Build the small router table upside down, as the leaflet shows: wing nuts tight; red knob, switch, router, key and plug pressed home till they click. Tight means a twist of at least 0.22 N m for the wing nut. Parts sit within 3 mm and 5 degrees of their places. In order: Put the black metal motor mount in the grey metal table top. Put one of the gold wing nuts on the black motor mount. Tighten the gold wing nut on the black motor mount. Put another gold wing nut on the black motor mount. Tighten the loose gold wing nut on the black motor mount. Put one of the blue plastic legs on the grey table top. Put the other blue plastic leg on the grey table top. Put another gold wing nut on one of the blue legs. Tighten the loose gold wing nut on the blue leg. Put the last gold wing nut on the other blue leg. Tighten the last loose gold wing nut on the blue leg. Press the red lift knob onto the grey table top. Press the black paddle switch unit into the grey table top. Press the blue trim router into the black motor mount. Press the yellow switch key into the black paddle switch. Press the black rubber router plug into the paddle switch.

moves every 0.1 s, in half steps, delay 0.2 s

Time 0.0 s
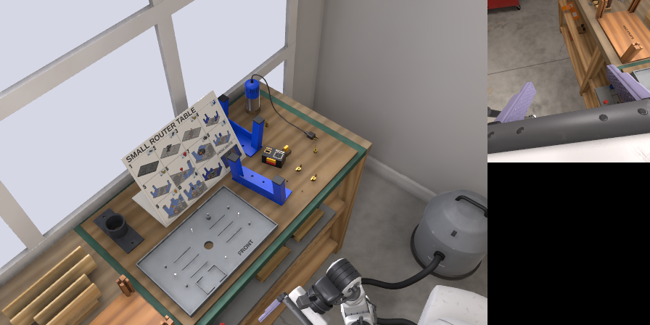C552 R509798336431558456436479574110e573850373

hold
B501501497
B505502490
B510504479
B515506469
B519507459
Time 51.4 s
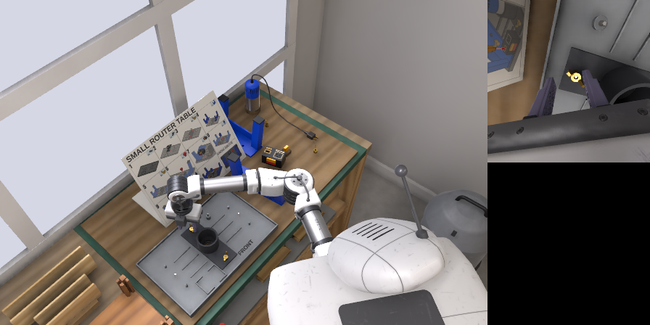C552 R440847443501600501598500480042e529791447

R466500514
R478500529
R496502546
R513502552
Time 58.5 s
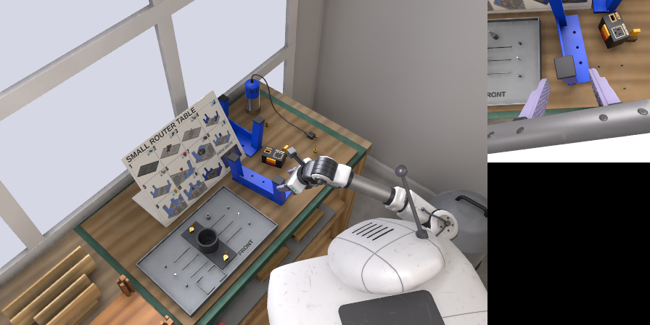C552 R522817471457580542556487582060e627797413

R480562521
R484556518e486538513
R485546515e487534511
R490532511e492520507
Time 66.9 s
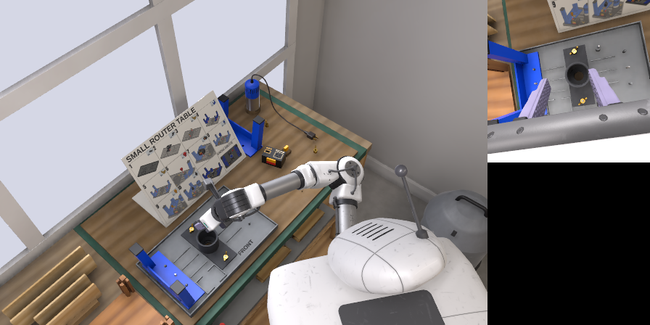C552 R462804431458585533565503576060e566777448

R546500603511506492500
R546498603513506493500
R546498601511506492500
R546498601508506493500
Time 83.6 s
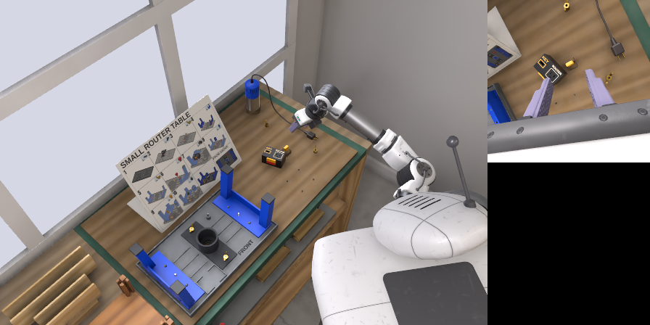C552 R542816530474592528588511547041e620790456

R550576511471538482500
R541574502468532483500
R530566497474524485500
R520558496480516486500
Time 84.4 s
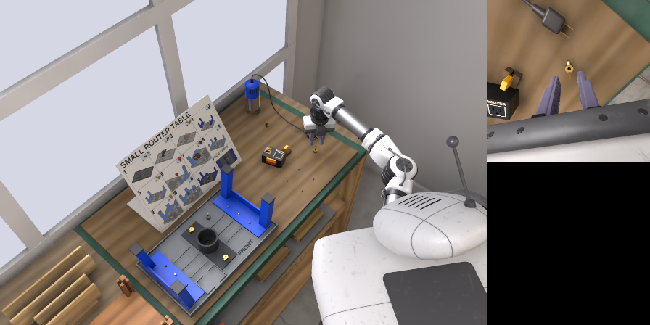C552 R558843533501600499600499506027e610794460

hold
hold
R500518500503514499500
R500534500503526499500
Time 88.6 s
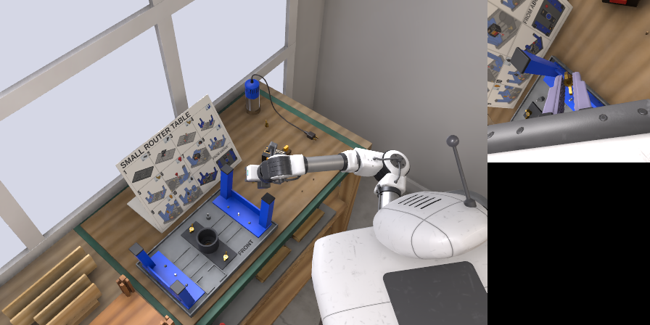C552 R494818473464583543593531517014e603789462

R420500417492490507500
R421502420492490507500
R421504420492490507500
R422508418488490501500
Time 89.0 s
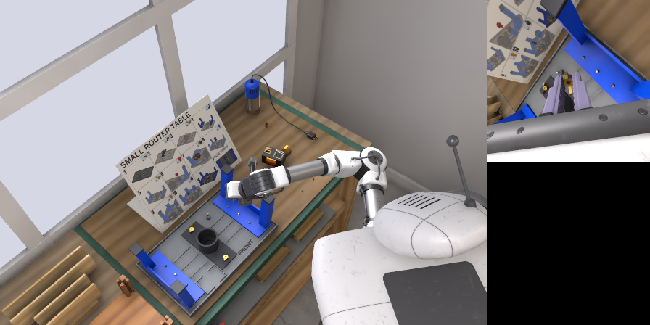C552 R477818455457583535590537522014e587789465

R424510417485490495500
R427514416483492485500
R430518415480492477500
R432522414480492473500e379498462
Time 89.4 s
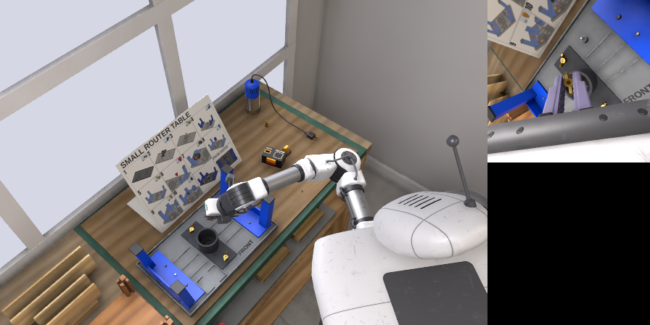C552 R460820438456587524589538525014e567788465

R433526417482494469500e378504453
R434532420482494467500
R438540421484494468500
R445552429490496471500
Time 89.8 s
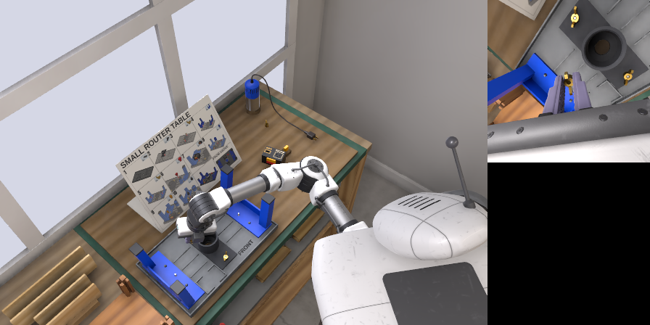C552 R445825420476597510594521525014e541788457

R454560443492496474500
R468560460496498480500
R482554478497498488500
R491542491
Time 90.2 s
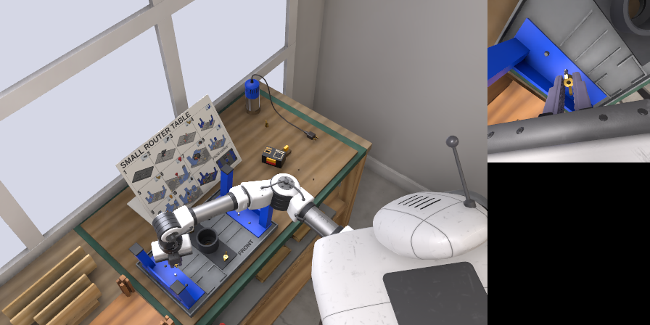C552 R434837406497600502596502527014e519790443

R496530498
R500514500
hold
hold
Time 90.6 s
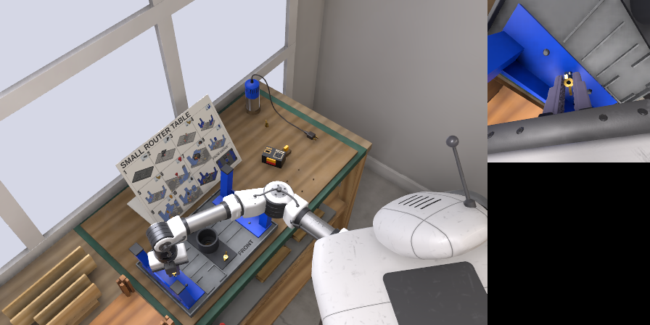C552 R433845404501600501596499528014e515794439

hold
R502506501
R504510502
R502512501
R500512500500504500500
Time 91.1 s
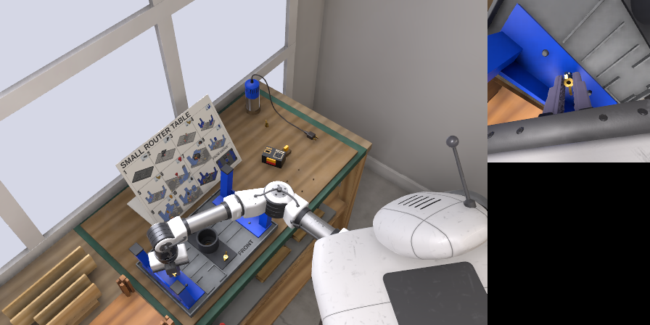C552 R433846404500600501596499528014e515795439

R500508500500524500500
R500502500500546500500
R499502502500558500500
R500502500500556500500
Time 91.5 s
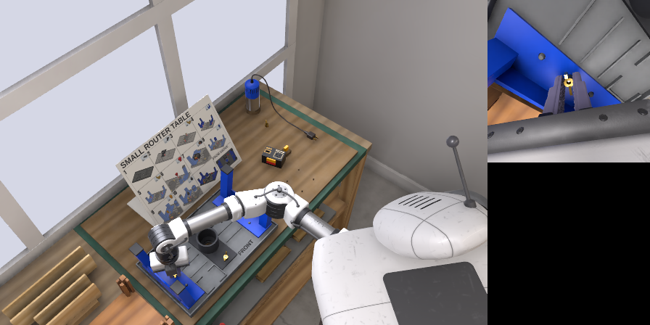C552 R433848404500600501599499516014e515796439

R499502502500534500500
R499502502500512500500
hold
hold
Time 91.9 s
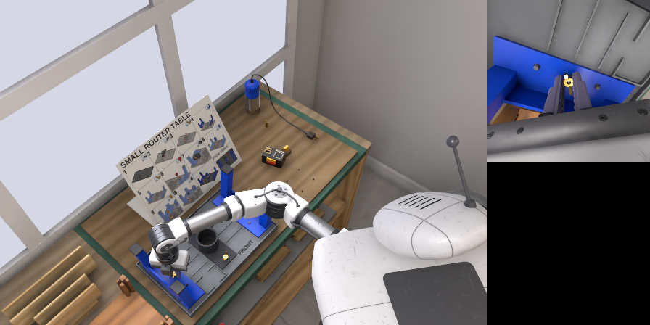C552 R433848404501600501599500484014e515795439

R500502500500500500528
hold
hold
R500500500500498500500
hold
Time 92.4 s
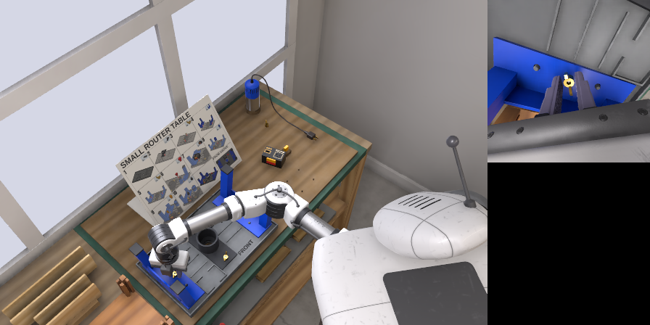C552 R433848404501600501599500484035e515796439

R500500500
hold
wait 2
R512488499
R522480500
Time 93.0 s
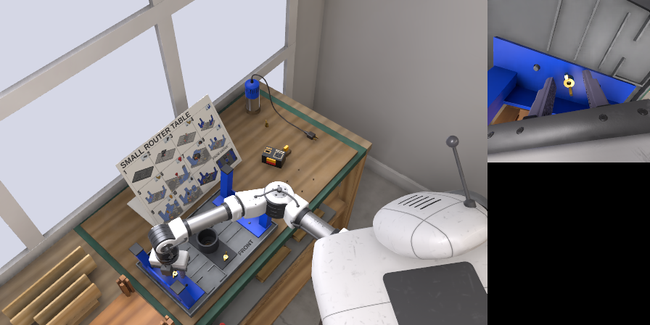C552 R433848404501600501599500485042e515796439

R523484517e519504520
R518494531e523508522
R529502523
R539502503
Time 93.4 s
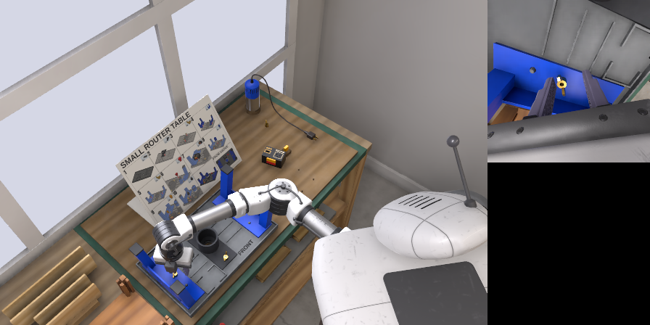C552 R437845406500600501599500485042e518795442

R533500482
R520500467
R502500454
R487500449
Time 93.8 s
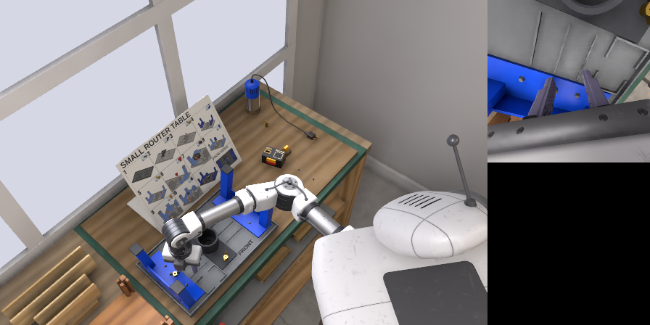C552 R444845405500600501599500484042e523796446

R473500463
R464500487
R466502510
R474502523
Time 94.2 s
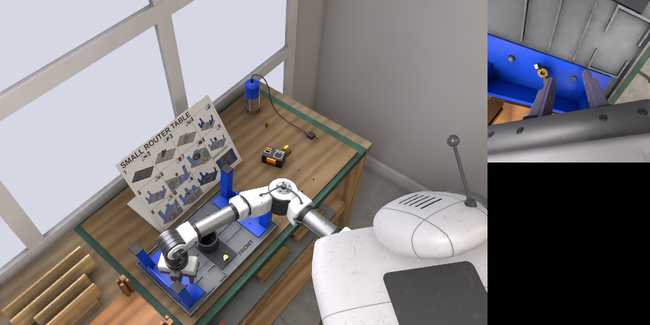C552 R440845398501600501599499484041e518796442

R490500544
R507500559
R523500549
R533500520
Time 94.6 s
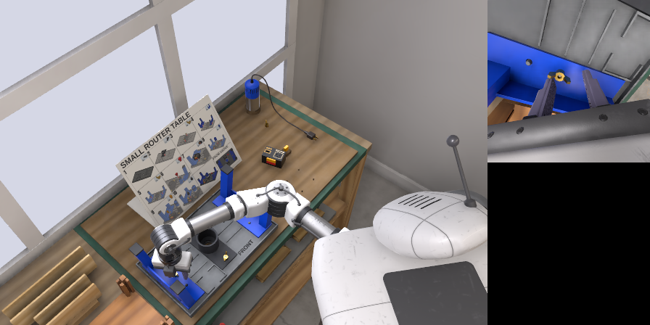C552 R437845406501600501599499485042e518795442

R534500499
R530500483
R516502461
R497502441
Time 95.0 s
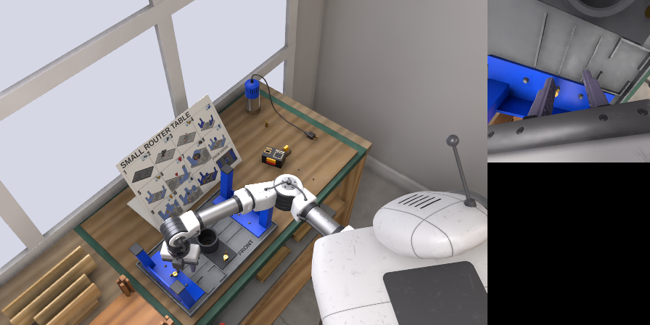C552 R443845407500600501599500485042e523795446

R482502449
R472500471
R466500497
R466500510
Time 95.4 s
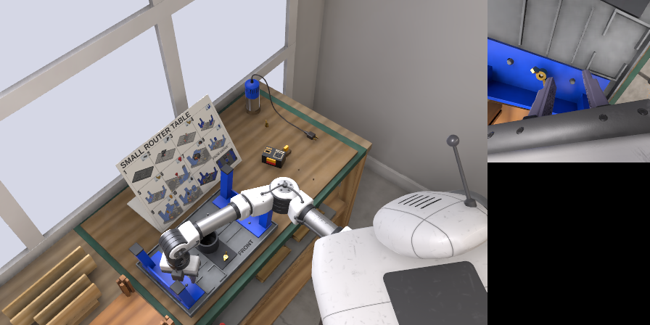C552 R441846398501600501599499484042e519795443

R477500534
R496500551e515508516
R511500552
R522500537
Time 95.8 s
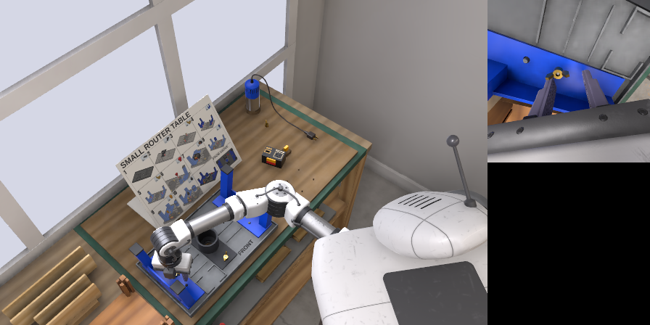C552 R436846402501600501599499485042e516795440

R533500514
R538500494
R528500474
R510500456
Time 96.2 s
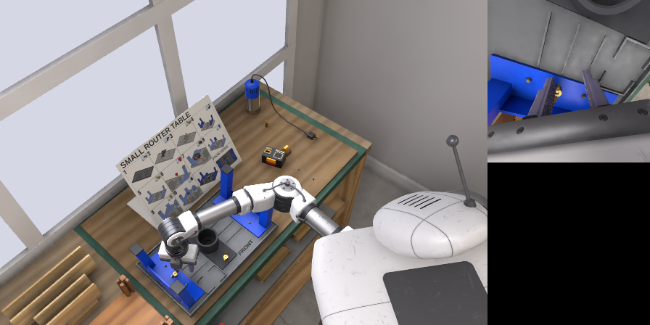C552 R442846408500600501599500485042e523796446

R493502450
R483502456
R468500478
R460500501
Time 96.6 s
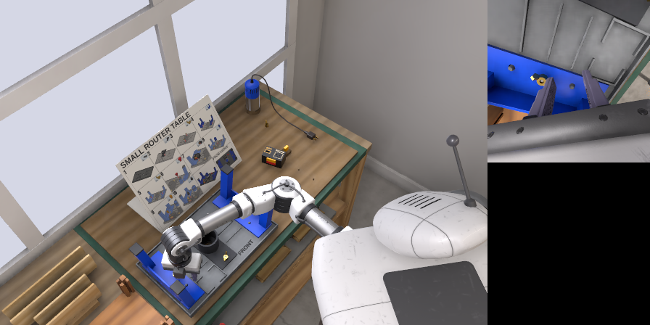C552 R442846399501600501599500485042e519796443

R468500520
R483500536
R499500548
R513500551
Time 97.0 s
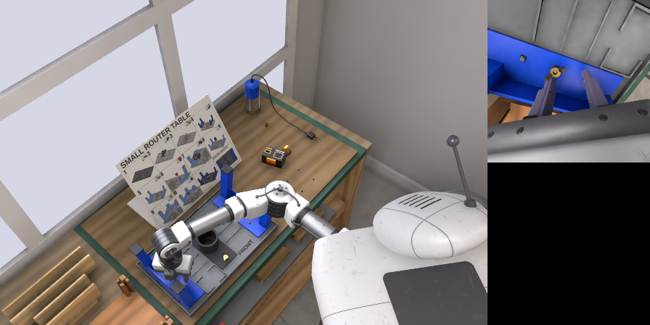C552 R436846401501600500599499485042e516795440

R528500534
R539500507
R535500488
R523502471
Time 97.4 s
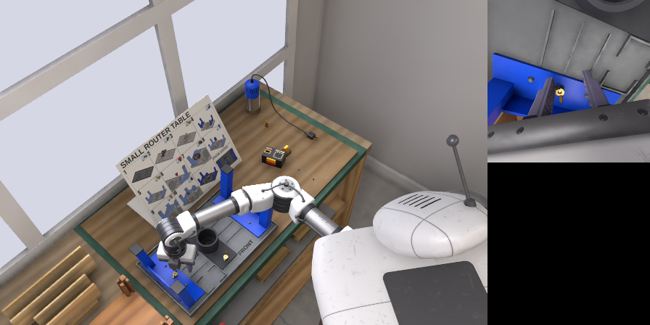C552 R440846408500600501599500485042e520795444

R505502453
R490502447
R475500459
R466500484
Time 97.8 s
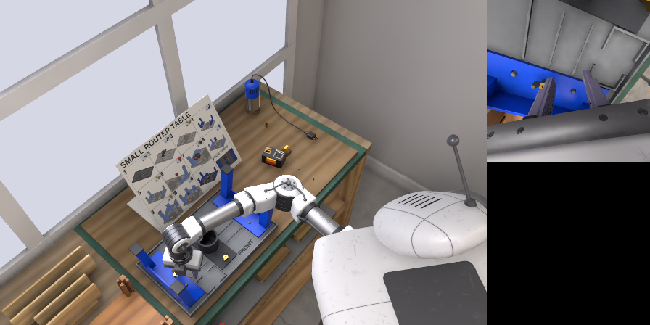C552 R443846400501600501599500484042e520796444

R468500507
R473500518499492502500
R478500523499458502500e494506495
R482502524500422500500
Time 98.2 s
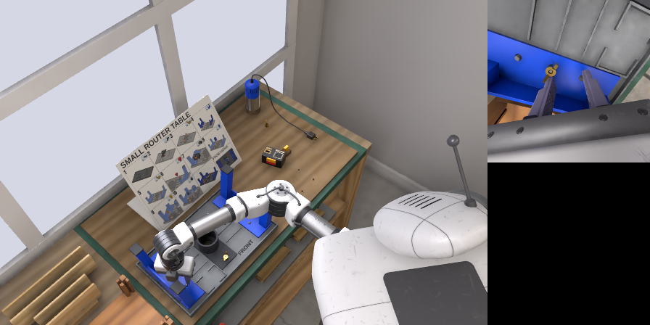C552 R437846400501600501599499487042e516795440

R486506520500400500500
R490508515500394500500
R494510508500394500500
R496510503499402502460
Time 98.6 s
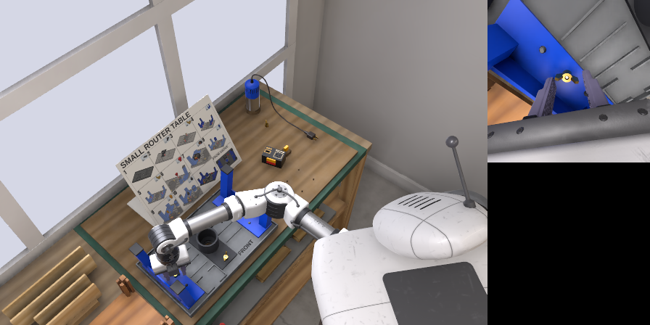C552 R434847404501600501591499542042e515796439

R500506500499428502460
R502504501500458500460
R500502500500482500500
hold
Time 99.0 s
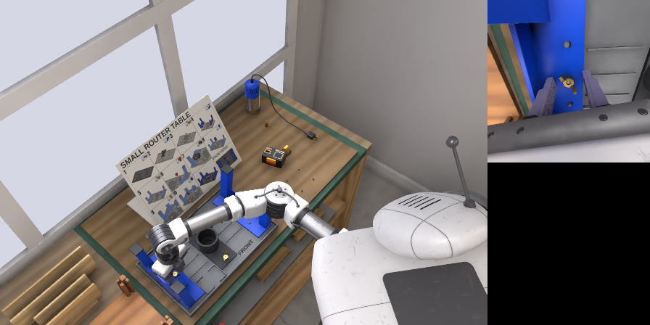C552 R433849404500600500549499587042e515796439

R500500500500500500474
hold
hold
hold
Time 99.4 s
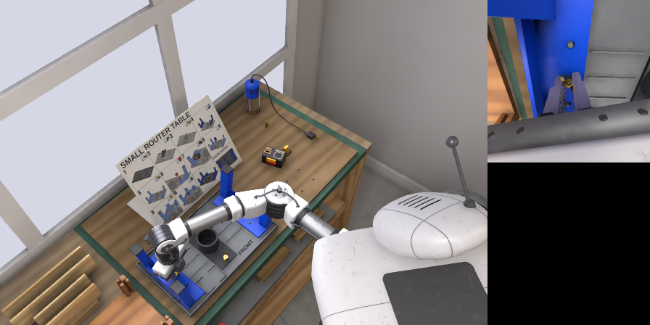C552 R433849404500600500545500589013e515796439

R502500501502546501500
R502500501502592501500
R502500501500610500500
R502500501500612500500
R500500500500614500500e496510498
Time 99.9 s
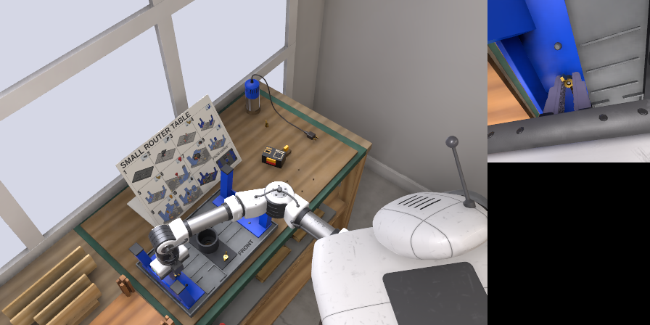C552 R433849404500600501578500563013e516796440

R500500500500614500500
R500500500500612500500
R500500500500604500500
R500500500500566500500
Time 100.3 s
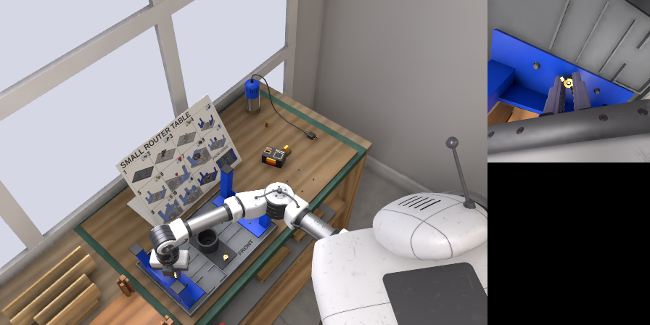C552 R433849404500600501597500474013e515797439

R500500500500526500500
hold
hold
R500500500500504500517
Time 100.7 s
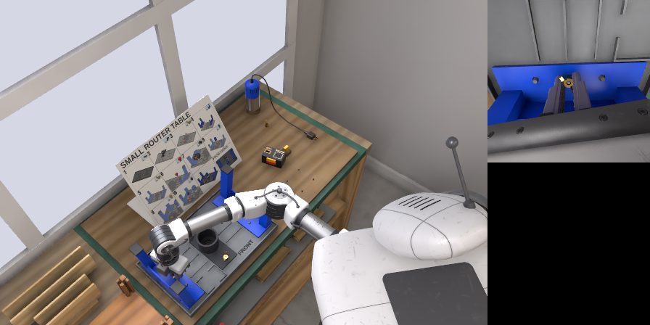C552 R433849404500600501586500448013e515797439

hold
hold
hold
hold
hold
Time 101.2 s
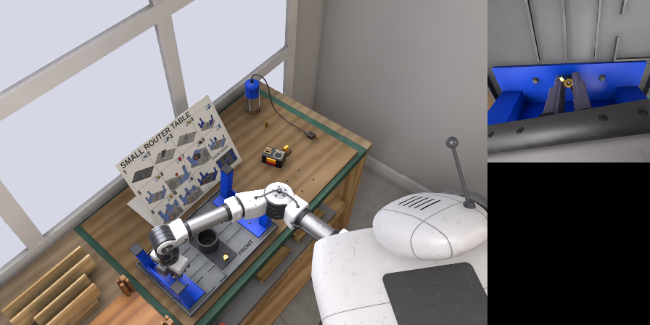C552 R433849404500600501585500448013e515797439

hold
hold
R500470500
R502440501
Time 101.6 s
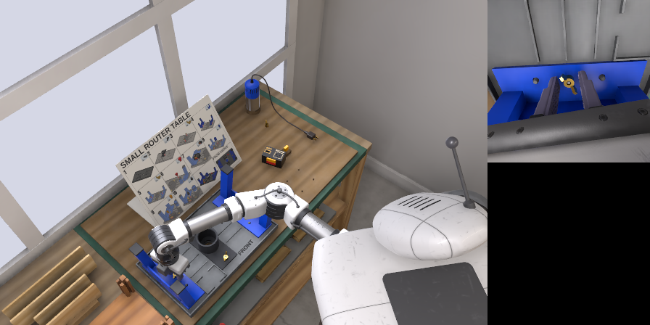C552 R433849404500600501585500447030e515797439

R508416506
R516410517
R532420535e533440523
R545442550e550440535
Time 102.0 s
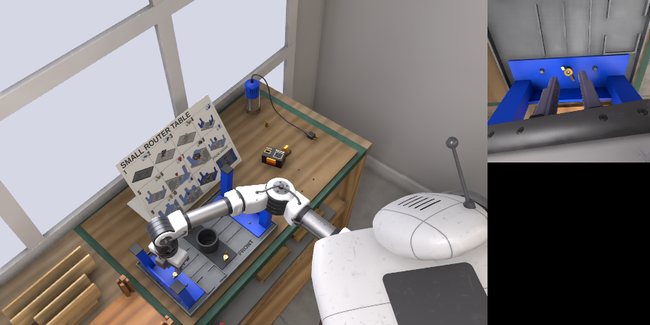C552 R434835405500600501585500447030e516791439

R546466553e556450536
R540486546
R529502532
R517508519
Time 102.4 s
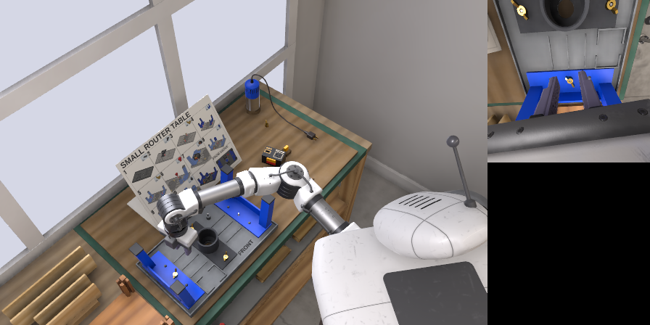C552 R444825416500600501585500447030e527778447

R509508509
hold
hold
hold
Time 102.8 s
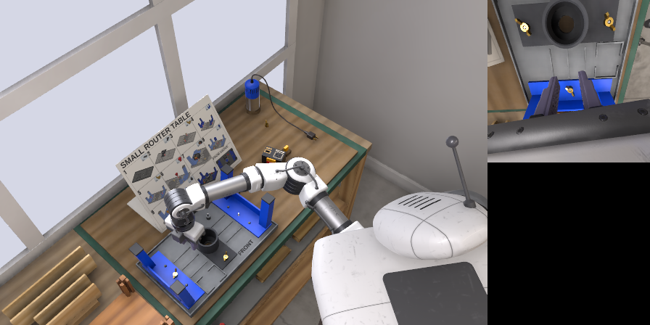C552 R447826419501600501585500447030e530779449

B503499500
B511498501
B524495503
B536492504
B547490505
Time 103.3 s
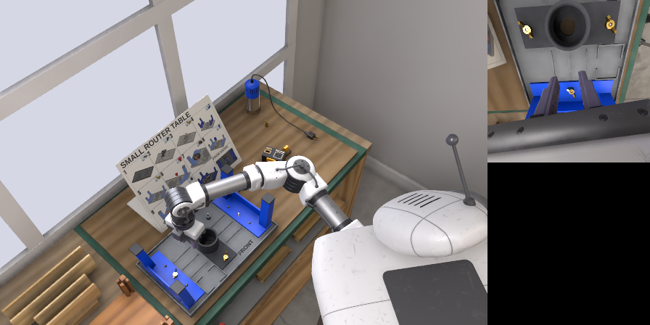C552 R447826423501600501585500447030e530779454

B555488506
B560487507
B562486507
B562487507
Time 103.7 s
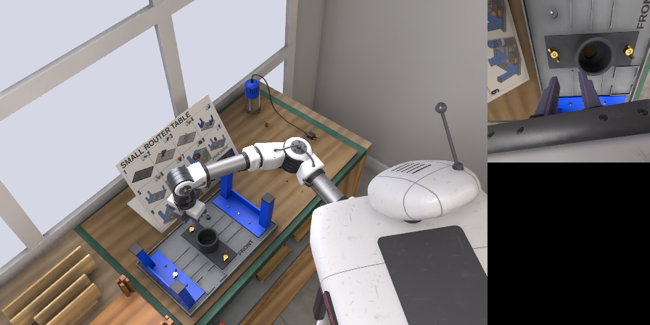C552 R447826444501600501586500448030e529779476

B559488507
B553489506
B544490505
B533492504
